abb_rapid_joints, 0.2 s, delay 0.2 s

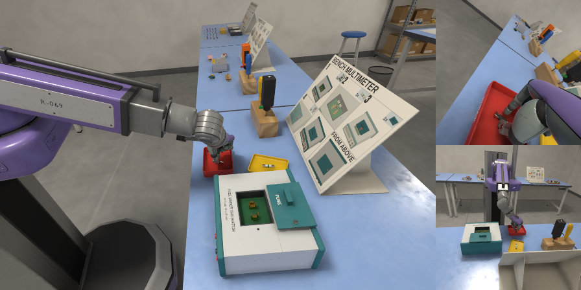R joints 15 72 57 39 -70 -93, 577 -28 29, 0 0 -100, 43 90 0, 0, tips 16 35 122, 16 63 122, 7 32 71, -7 29 65, -17 31 57. Torso joints 653. Camera 485 -587 517, 13 78 -61, 97 -22 -7
MoveAbsJ [15.4,72.4,56.7,39.1,-70.3,-93.0], vmax, fine, tool0;
g_MoveTo 0.0;
Set_thumb [16.1,35.2,122.1];
Set_index [16.2,62.6,122.3];
Set_middle [6.6,32.2,71.0];
Set_ring [-7.3,29.0,64.7];
Set_little [-17.2,31.0,56.6];
Set_torso [652.7];

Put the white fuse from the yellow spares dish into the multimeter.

MoveAbsJ [15.4,76.9,95.1,36.9,-76.5,-93.8], vmax, fine, tool0;
g_MoveTo 13.7;
Set_thumb [15.1,24.5,122.0];
Set_index [14.5,71.5,123.2];
Set_middle [6.6,35.1,83.3];
Set_ring [-8.1,29.7,75.3];
Set_little [-17.4,31.4,68.1];
